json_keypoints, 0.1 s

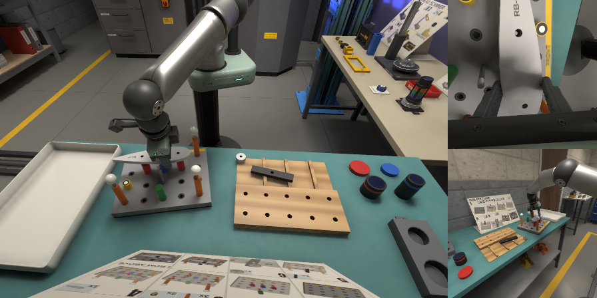R 582 -249 91, -27 4 -96, -95 14 27, 55. Base. Camera 1044 -209 538, -69 19 -70, 27 96 -1
{"arm": {"points": [614.2, -254.2, 206.8, 617.5, -254.2, 81.1, 545.9, -243.7, 101.7]}, "base": [0.0, 0.0, 0.000]}

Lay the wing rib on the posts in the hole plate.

{"arm": {"points": [614.3, -253.8, 199.2, 613.0, -253.3, 74.9, 550.7, -244.2, 92.8]}}
